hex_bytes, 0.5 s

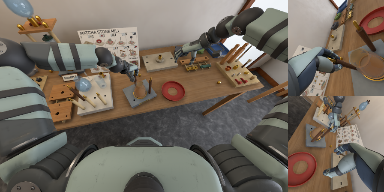R 214 362 421, 0 100 1, -94 0 33, 64, tips 12 1 105, 20 78 105, 5 78 106, -8 34 55. L -63 469 411, 1 100 4, -52 4 -85, 13, tips 11 -32 105, 19 -59 106, 4 -56 106, -9 -34 56. Base. Head 0 60. Camera 624, 0 87 49, 100 0 0

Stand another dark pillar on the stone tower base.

8008008008008008003458008008008008008008008008008008008008007F3738800800800A0180A8A67FF8027997F580C79B7F5800800800800800800800800
